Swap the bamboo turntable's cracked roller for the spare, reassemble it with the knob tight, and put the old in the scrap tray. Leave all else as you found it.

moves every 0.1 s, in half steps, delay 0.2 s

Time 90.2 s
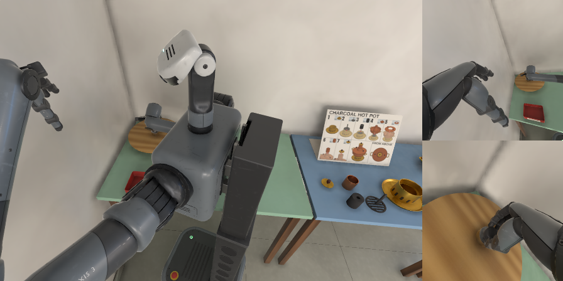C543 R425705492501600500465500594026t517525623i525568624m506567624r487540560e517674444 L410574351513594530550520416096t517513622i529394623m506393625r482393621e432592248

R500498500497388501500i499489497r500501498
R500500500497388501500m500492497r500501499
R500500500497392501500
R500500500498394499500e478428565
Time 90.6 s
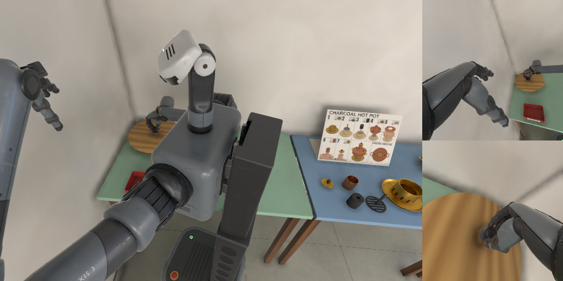C543 R425705492501600501407501537026t517525624i525568625m506567624r487541557e533661458 L410574351513594530550520416096t517513622i529394623m506393625r482393621e432592248

R500500500498394499500
R500498500496404500500
R501496498497440501500
R499496497
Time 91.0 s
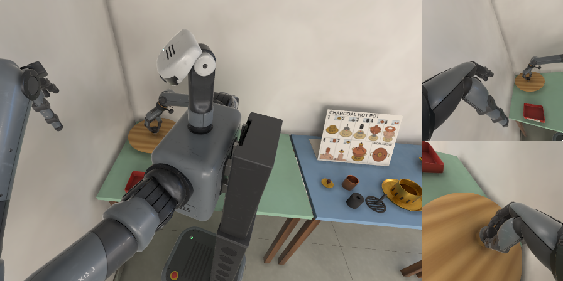C543 R425705492500600501408501460026t517525624i525568624m506567624r487542557e529646472 L410574351513594530550520416096t517513622i529394623m506393625r482393621e432592248

hold
hold
R499498497500502500500t502514496i499493498m500495498r500501499
R501498498500504500500t501504499i500498499m500498499r500501500
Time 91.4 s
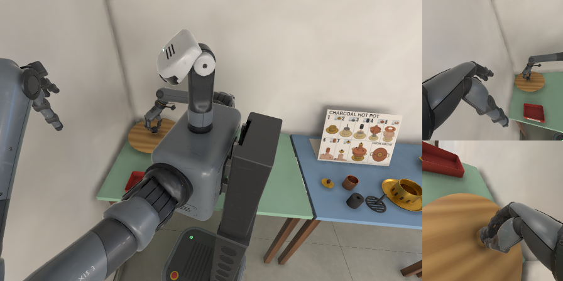C543 R425705492500600500417500445026t517525624i525568624m506567624r487542557e524645474 L410574351513595530550520416096t517513622i529394623m506393625r482393621e432592248

R501498498500506500500t500499500i500501500m500501500r500499500
R500498500500512500500t500499500i500502500m500501500r500499501
R500500500501544498500t500499500i500502500m500502500
R502500501501580498500t500499500i500503500m500503500e552510478
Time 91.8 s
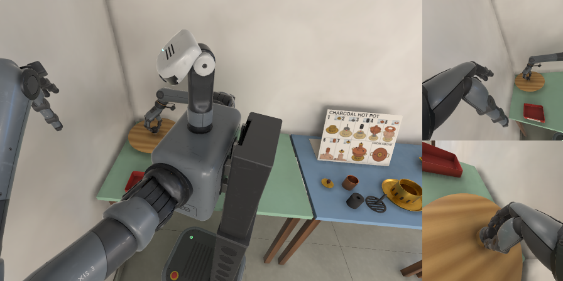C543 R425705492500600500415500448029t517523624i526569624m506568624r487542557e525645474 L410574351513595530550520416096t517513622i529394623m506393625r482393621e432592248

R501500498502596501500t500495500i500505500m500505500r500500502
R499498497501600503500t500496500m500505500r500499505e537550452
R498498499501604503500r500499505
R497500501504608501500r500499506
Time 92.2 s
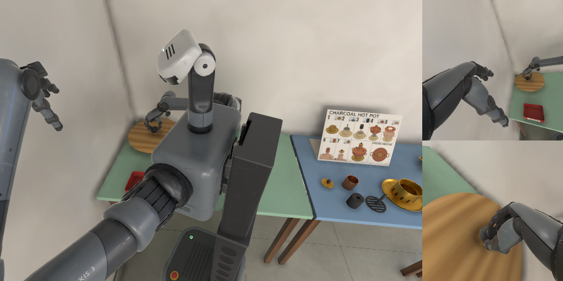C543 R425705492501600500400501502036t516520624i526573624m506572624r487542558e533647470 L410574351513595530550520416096t517513622i529394623m506393625r482393621e432592248

R497500501504610501500t501500500r500500505
R497498501504612501500
R500500500502612501500t500501500r500500502
R500498500503614499500
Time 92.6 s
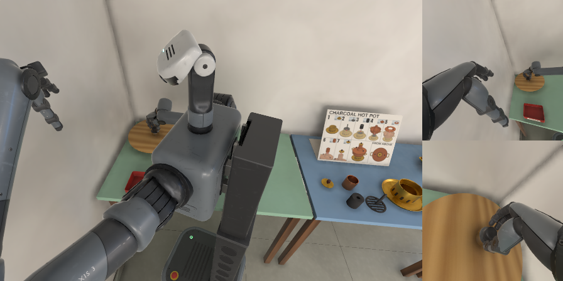C543 R425705492500600499432501573039t517518624i526575624m506574624r487540566e531663456 L410574351513595530550520416096t517513622i529394623m506393625r482393621e432591248

R500500500503612499500
R498500499503612499500e385520464
R499500497501584498500
R499498497501538498500
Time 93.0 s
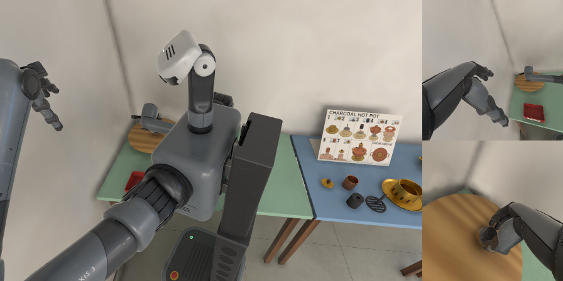C543 R425705492499600499508501600039t517519624i526575624m506574624r487540567e512674444 L410574351513595530550520416096t517513622i529394623m506393625r482393621e432591248

hold
hold
hold
hold
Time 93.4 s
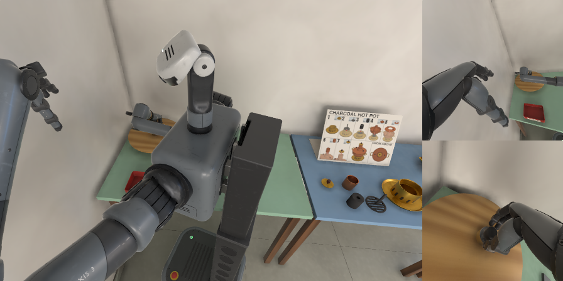C543 R425705492500600500534500594039t517519624i526575624m506574624r487540567e501675441 L410574351513595530550520416096t517513622i529394623m506393625r482393621e432591248

Rt500504500i500497500m500497500
Rt500505500i499492500m500492500
Rt500505500i499494500m500496500
Rt500505500i500496500m500496500
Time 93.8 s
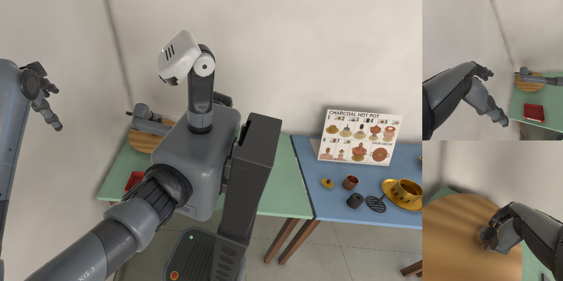C543 R425705492500600500534500594035t517521624i526573624m506573624r487540567e501675441 L410574351513595530550520416096t517513622i529394623m506393625r482393621e432591248

Rt500500499i500499500
Rt501507498i500496499m500497499r500500499
Rt501514496i499492498m500494498r500500497
Ri499493498
R500498500500490500500r500500497
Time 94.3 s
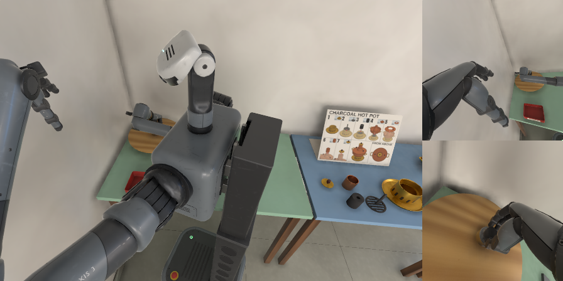C543 R425705492500600500534500594028t517524623i526569625m506568624r487540566e501675441 L410574351513595530550520416096t517513622i529394623m506393625r482393621e432592248

R502498501500450500500t502512498r500500497
R502498501500410500500r500500497
R502498501500392500500t502513497i499493499r500500497e609474540
R500500500500388500500t501515496m500494498r500500497
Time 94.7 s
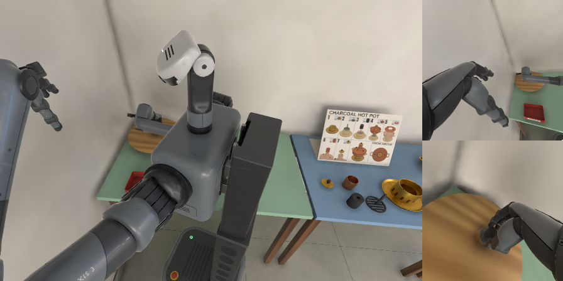C543 R425705492500600500510500600026t517525623i525568624m506567624r487540562e505675442 L409574351513594530550520416096t517513622i529394623m506393625r482393621e432591248

R499500502498386499500t500517496i499491498m500493498
R499500502497386501500t500518495r500501497e581436561
R500500500497388501500
R500500500497388501500
